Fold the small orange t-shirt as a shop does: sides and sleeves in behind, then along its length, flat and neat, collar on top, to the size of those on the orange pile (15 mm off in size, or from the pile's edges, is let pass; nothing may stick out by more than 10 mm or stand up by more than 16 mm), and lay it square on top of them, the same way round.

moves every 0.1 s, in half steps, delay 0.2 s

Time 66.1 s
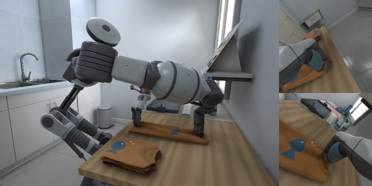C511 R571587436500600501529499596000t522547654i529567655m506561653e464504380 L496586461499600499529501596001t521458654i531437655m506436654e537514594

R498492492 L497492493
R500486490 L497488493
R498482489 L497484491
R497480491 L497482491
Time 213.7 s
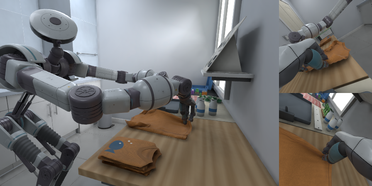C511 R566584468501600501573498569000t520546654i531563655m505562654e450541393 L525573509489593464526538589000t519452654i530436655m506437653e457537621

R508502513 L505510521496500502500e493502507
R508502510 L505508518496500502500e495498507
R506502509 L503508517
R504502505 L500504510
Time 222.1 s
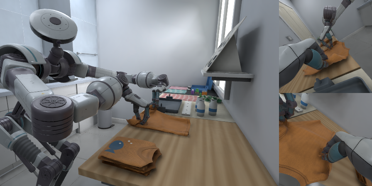C511 R502584466507600498594493466000t522548654i532565655m505562655e431545369 L526576515488591460526542587000t519452654i530435656m506437654e454539624

R499476497500498500500
R498470496501496503500
R496466492501494503500
R494464491502494501500e495478487
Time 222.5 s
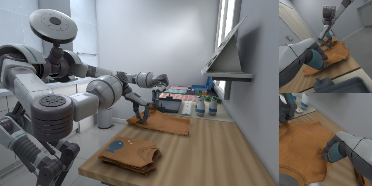C511 R502582466507600498594493467000t521548654i531565655m505562655e432544369 L526576515488591460526542587000t519452654i530435656m506437654e454539624

R492468487502492501500e489474480
R492470483501488503500
R493472475501486503500
R489476470502486501500
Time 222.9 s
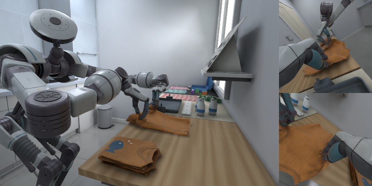C511 R500575464506600499596494472000t521548654i531565655m505562655e430540365 L526576515488591459526542587000t519452654i530435656m506437654e454539624

R488480468502486501500
R487484467501488503500
R490488469502490501500
R491492474500492500500
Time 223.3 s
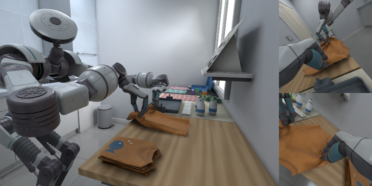C511 R498570459504600499598496482000t521548654i531565655m505562655e424536359 L526576515488591459526542587000t519452654i530435656m506437654e454539624

R494496484500494500500
hold
hold
hold
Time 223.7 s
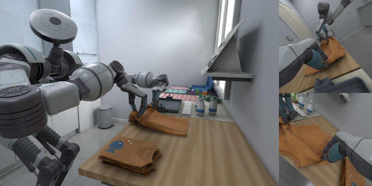C511 R496568453504600499599496488000t521548654i531565655m505562655e418535353 L526576515488591459526542587000t519452654i530435656m506437654e454539624

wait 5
Rt504535485i498478490m502489494
Rt503528489i498482493m502492496
Rt502522493i499486495m502494497
Rt502517495i500489496m501495498
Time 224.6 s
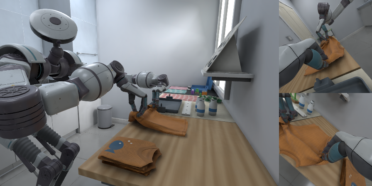C511 R496568453504600500599496488000t521548654i529566655m505562655e418535353 L526576515488591460526542587000t519451654i530435656m506437654e454539624

R498502496500498500500t501514496i499491497m500496498
R497504491t501513496i499492497
R496504488500496500500t501511496i499493497e486492488
R496504488t501510497m501496498
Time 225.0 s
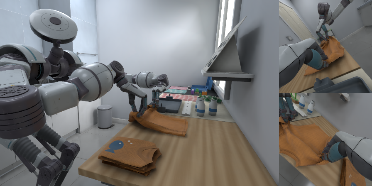C511 R496568453504600500599496489000t521548654i530566656m505563655e417535353 L526576515488591459526542587000t519451654i530435656m506437654e454539624

R496502488500496500500t500509498i500494498m501497499
R496504488
R496504488500496500500t500508498
R496504488i499494498
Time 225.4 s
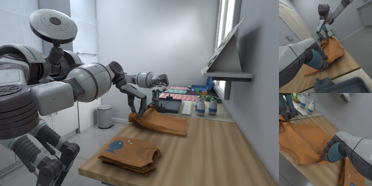C511 R495569450504600500600496492000t522548655i530567656m506563656e415534350 L526576515488591459526542587000t519452654i530435656m506437654e454539624

R495504489500496500500
R495504489
R496504488500496500500
R498504489t500507498
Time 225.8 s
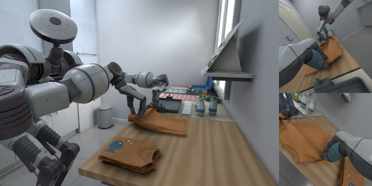C511 R494570448504600500600496494000t522548655i530567656m506564656e411534348 L526576515488591459526542587000t519452654i530435656m506437654e454539624

R496504488500498500500
R495504489500498500500
hold
R499500497500498500500
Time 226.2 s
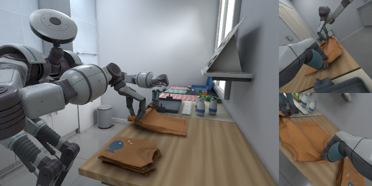C511 R494571445504600500600496496000t522548655i530567656m506564656e408534346 L526576515488591459526542587000t519452654i530435656m506437654e454539624

hold
hold
R500500500
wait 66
R498502499 L498502499503500499500
R498506499500498500500 L498504496506500499500
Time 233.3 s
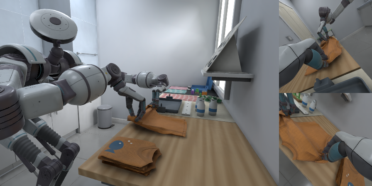C511 R494571445504600500600496497000t522548655i530567656m506564656e407534346 L526576515488591459526542587000t519451654i530435656m506437654e454539624

R497510498500494500500 L495504494508500498500
R497512498500494500500 L493506493512500496500
R494514498500494500500 L493508493515500496500
R494516498500492500500 L494508491515500496500
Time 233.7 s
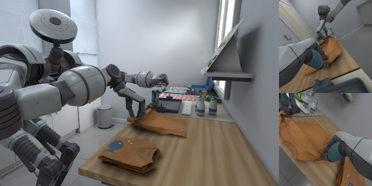C511 R493572444504600500600496500000t522548655i530567656m506564656e406534345 L525576514489593464526538589000t519451654i530435656m506437654e454538624

R494518498500492500500 L492508490515500496500
R494518498500494500500 L491510492515500496500
R495516497500494500500 L493508493513500495500
R497512498500494500500 L493506493512500496500
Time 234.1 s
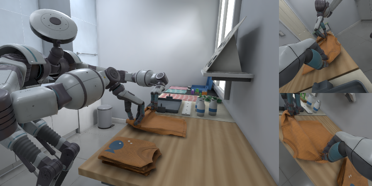C511 R492576444504600500600496505000t522548655i530567656m506564656e404536344 L524579513492596474527527592000t519451654i530435656m506437654e456536623

R497510498500494500500 L495506494509500497500
R497510498 L496506495507500497500
R498506499502498501500e495494497 L498502496
hold
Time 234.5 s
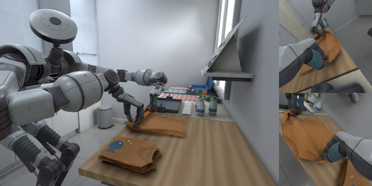C511 R491578444504600500600496509000t522548655i530567656m506563656e402536343 L523580512495598482528519594000t519451654i530435656m506437654e457534623

hold
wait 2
L500500500502500501500
Rt500504499i500498499m500500499 L500500500506500499500t506468486i499522490m501506496
Rt500492499i500509500m500512499 L498500499508500498500t504490495i500504497m500494499
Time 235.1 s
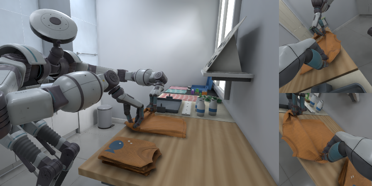C511 R491579444503600501599497509000t522548655i530567656m506563656e401536343 L523580511495598483528518594000t519451654i530435656m506437654e457533622

Rt500481499i500520499m500526501 L499502497509500497500t503512499i500485500m500482500
R498502499t500478499i500521499m500520499 L499504497509500497500t503520500i501481500m500485500e509482494
Rt499482499i500516499m500515499 L498502499509500497500t503523500i500478499m500482501
Rt500492499 L500500500509500497500t501513501i500488499m500491501
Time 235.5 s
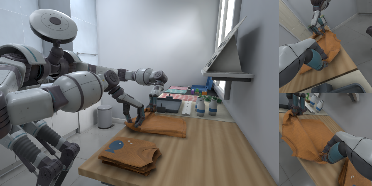C511 R491579444503600501599497509013t522542654i530575655m506575655e401536343 L522581511496599488528513595000t519451652i530431655m506430653e458532622

R499500497 L500502500509500497500t500503500i500497499
R499502497 L498504499509502497500
R499504494 L497506501509500497500
R498504492500498500500 L495506504508500498500
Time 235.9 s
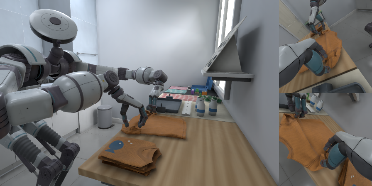C511 R491579443503600500599497509044t522525653i530590655m506590654e401536342 L523581512499600495528505596039t522472653i530412654m506414654e459529621

R496502488500496500500 L493506510508500498500
R495502487 L490506510508500498500
R495502487500498500500 L489506512509500497500
R496502485500498500500 L488506514509500497500
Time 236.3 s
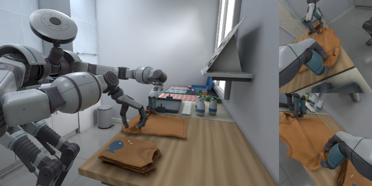C511 R490580442503600500599497511045t522525653i530591655m506590654e399536341 L522583513500600501529499596037t521471653i530413654m506414654e460528620

R497502483500498500500 L488504514507500497500
R497500483500498500500 L487502515506500499500
R495500482500496500500 L486500517506500499500
R495498482 L485500521
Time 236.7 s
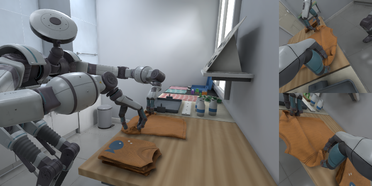C511 R489580438503600500599497512045t522525653i530591655m506590654e395535340 L519584516503600507528492596037t521471653i530413654m506414654e459526622

R495498482500498500500 L482500522503500499500
R495498482500498500500 L482500522503500499500
R496498485500498500500 L485500519504500501500
R496498488500498500500 L488498514504500501500
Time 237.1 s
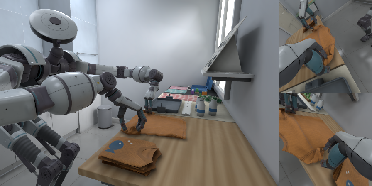C511 R488580435503600501599497514045t522525653i530591655m506590654e391534338 L516584520503599510528489595037t521471653i530413654m506414654e456526626

R495494494500496500500 L493496507503498499500
R495490497500496500500 L497492505500496500500e494490508
R496482499500496500500 L498482503497496501500e494488508
R496474502500496500500 L498472503497494501500e493488510
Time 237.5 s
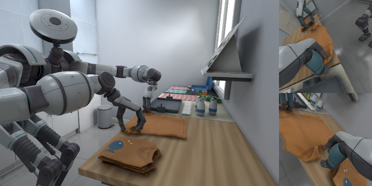C511 R487580432503600500599497517045t522525653i530591655m506590654e388533336 L514583523504599513528487595037t521471653i530413654m506414654e454525628

R496466502500494500500e498480496 L497462501496494502500e495488511
R494460501500494500500 L498456499494494501500e494486508
R494454501500496500500 L500450500494494501500e494482508
R495456504500496500500 L499450502497494501500
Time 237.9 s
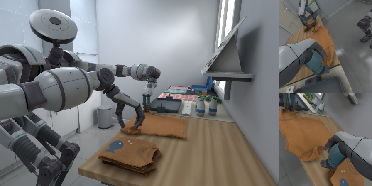C511 R486574432503600501598497520045t522525653i530591655m506590654e387530335 L513578524503599511524489596037t521470653i530413654m506414654e453522630

R498472503 L499466502
R499490502
hold
hold
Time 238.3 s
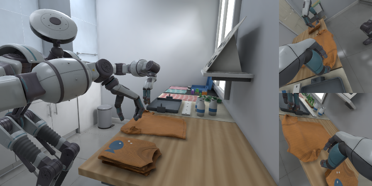C511 R485566433504600501597496523045t522525653i530591655m506590654e388527335 L513568524502600509520491598037t521470653i530413654m506414654e452519631

R500500500500496500500m500501500 L510492478497498501500t500502500i500498500m500498500
R500498500500494500500 L522484457t500505500i500495500m500495500
R501498498500492500500m500501500 L527484446497498501500t500509500i500492500m500491500
R501500498500490500500 L526488448497498501500t500511500i500490500m500489500
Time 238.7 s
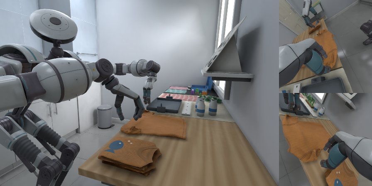C511 R485566433503600501597496524045t522525653i530591655m506590654e388527335 L513568522502600508520492598037t521471653i530413654m506413654e453519630

R500498500500490500500 L525490449494498501500t500512500i500489500m500489500
R501496503500488500500 L525490449t500512500i500489500m500489500e530494460
R501496503500486500500 L527494450496496499500t500511500i500489500m500489500
R502498501500486500500 L526494448496496499500t500511500i500489500m500489500
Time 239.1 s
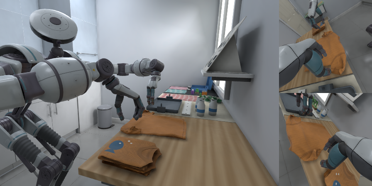C511 R485566433503600500595497530045t522525653i530591655m506591654e387526335 L519565511501600505518495598060t521482653i530402654m505401654e460520622

R500498500502486501500 L526496448496498499500t500511500i500489500m500489500
R499496502502484501500 L528498449496498499500t500509500i500491500m500492500
R499496502500482500500 L530498450i500495500
R501496503500482500500 L528500449496498499500e523498455
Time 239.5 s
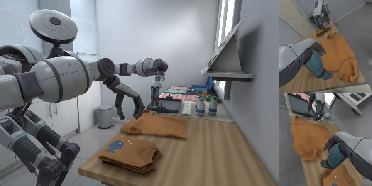C511 R486565433503600501592497540045t522525653i530591655m506591654e386526334 L525564500500600503517497599088t521496653i530388655m505388655e466519613

R502498501500482500500 L529502447
R499498502499480502500 L531504444498496499500
R499498502499480502500 L534510441
R502496501500480500500 L536514437498496499500
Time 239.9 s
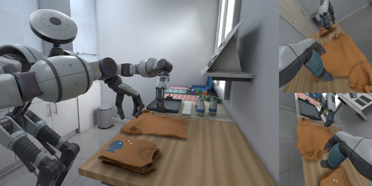C511 R486564434503600501585497552045t522525653i530591655m506591654e386526334 L531564489500600500515500599098t521501653i530383655m505383654e471520603

R502496501500480500500e503492499 L539518437498496499500e524502434
R501496503500480500500 L539520437498496499500
R499494502502480501500 L536522440499496497500
R499496502501480503500 L533526445501496498500
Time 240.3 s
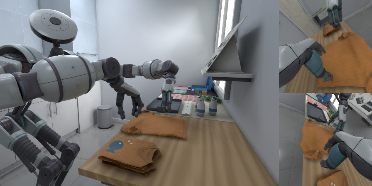C511 R485564434502600500577498564045t522525653i530591655m506591654e387525335 L538566476499600500512501599098t521501653i530383655m505383654e476521589

R501496503499480502500 L528524452500496500500
R501498503500480500500 L524526461498496499500
R499496502500480500500 L517526475
R499496502500482500500 L509524487499498497500e502506487
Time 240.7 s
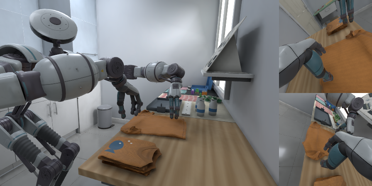C511 R485563434501600500566499575045t522525653i530591655m506591654e389525335 L545571464499600500510500600098t521501653i530383655m505383654e480523575

R501496503500484500500 L506524492e500504493
R501496503499484502500 L505528493
R501496503499484502500 L503532495
R502498501500484500500 L504530498
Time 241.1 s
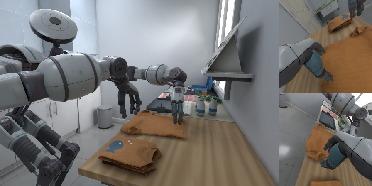C511 R485562435501600501555499583045t522525653i530591655m506591654e390526336 L548577460500600499508501600098t521501653i530383655m505383654e481525570

R500498500500486500500 L502526497
R499498502499488502500 L501524498
R499498502499490502500 L501518498
R499498502500490500500 L502514501
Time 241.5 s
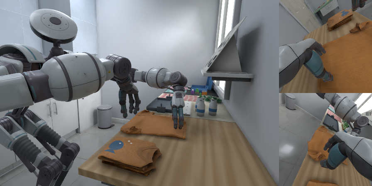C511 R485561435501600500545499589045t522525653i530591655m506591654e393526337 L549583459500600499508501600098t521501653i530383655m505383654e480528569

R500498500500492500500 L500510500
R500500500500494500500 L499508502
R502500501500496500500
L500502500
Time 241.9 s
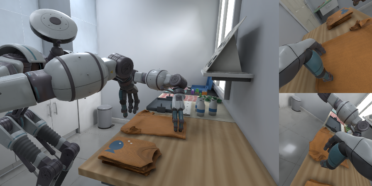C511 R485561435500600500538500592045t522525653i530591655m506591654e394527338 L549586459500600499508501600098t521501653i530383655m505383654e480530568

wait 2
L500502500m501499500
hold
L503502499
L504504498
L507504497
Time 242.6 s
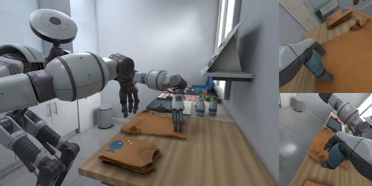C511 R485561436500600500537500593045t522525653i530591655m506591654e395527338 L549587459500600499508501600098t521502653i530383655m506383654e480530568

L509502497
L514502497
L515502496m499500500
R500500500 L519502494e504494481
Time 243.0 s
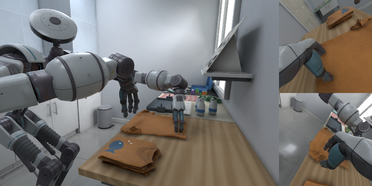C511 R485561436500600500537500593045t522525653i530591655m506591654e395527338 L550587458500600499508501600099t521502653i530383655m506383654e480531567

Re498494499 L522502493t500499500e504492476
L522502493
L523502491t500499501
L523504491
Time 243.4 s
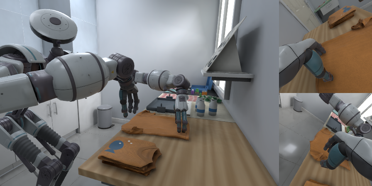C511 R485561436500600500537500593045t522525653i530591655m506591654e395527338 L554587457500600499508501600099t522502653i530383655m506383654e481530563

L522502493
L519502494m500500501
L517504497i500502500m500501500
Lt499495500i500505500m500503500
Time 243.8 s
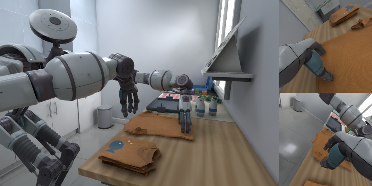C511 R485561436500600500537500593045t522525653i530591655m506591654e395526338 L558587456500600499508501600099t522502654i530383655m506383654e481529556

Lt499490501i500507501m500504500
Lt499489501i500507501m500504500
L501504498t500493500i500504500
L501504498t500498500i500501500
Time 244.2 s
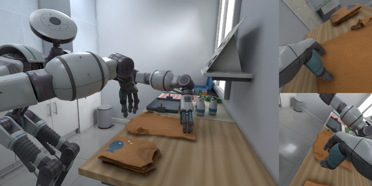C511 R485561436500600500537500593045t522525653i530591655m506591654e395526338 L560587455500600499508501600093t522499654i530387655m506384654e482529554

Lt500500499m500501500
Lm500502500
hold
hold
Lm500502500
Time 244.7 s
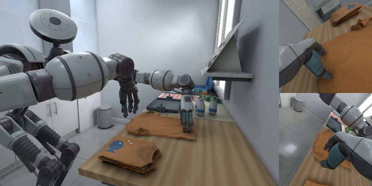C511 R485561436500600500537500593045t522525653i530591655m506591654e395526338 L560587455500600499508501600086t522496653i530390655m506388654e482529553

hold
R503502502 Lt499500500
R519502522
R535504544500498500500
R544506552
R544510549500498500500
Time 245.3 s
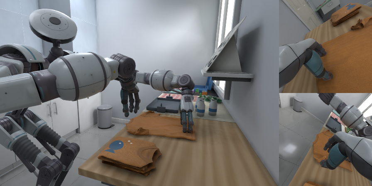C511 R487561439500600500537500593045t522525653i530591655m506591654e397527339 L560587455500600499508501600086t521496653i530390655m506390654e482529553

R538512543500498500500
R536514539500498500500e544504528
R532516534
R530518530500498500500 Li500500499
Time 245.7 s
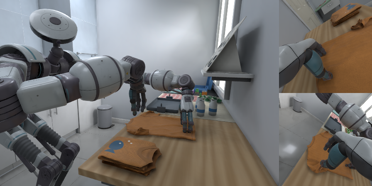C511 R496563449500600500535500594045t522525653i530591655m506591654e409529346 L560587455500600499508501600086t521496653i530390655m506390654e482529554

R526520525
R525520517501498498500
R523528513
R522536510 Lt500499500i500501500
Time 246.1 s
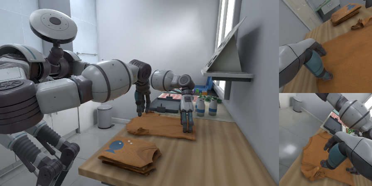C511 R502567455499600500534500594045t522525653i530591655m506591654e417531351 L560587455500600499508501600086t521496653i530390654m506390654e482529553

R518544510498498499500
R516546509
R514542505e505512506 Lm500501500
R509536501
